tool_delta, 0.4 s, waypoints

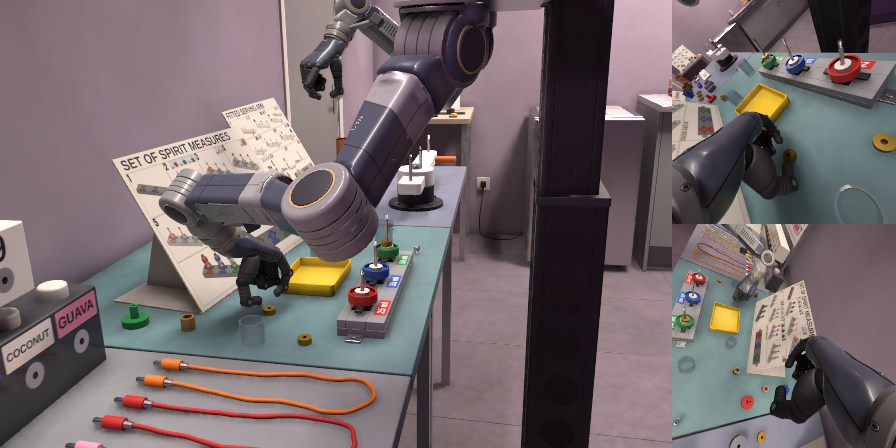R -29 134 1446, 0 100 0, -71 0 -70, 17, tips 17 24 106, 17 70 107, 6 44 74, -10 40 66, -21 39 60. L -132 426 986, 8 99 -7, -64 0 -77, 18, tips 17 -24 107, 17 -70 107, 7 -43 74, -10 -40 66, -21 -39 60. Base. Camera 447, -1 28 96, 100 4 0

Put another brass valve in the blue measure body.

R500500500500500500501t500500500i501500500m500500500r500499499l500500500 L500499502500500499499t500500499i500500500m500499500r500500500l500500499 B500500500
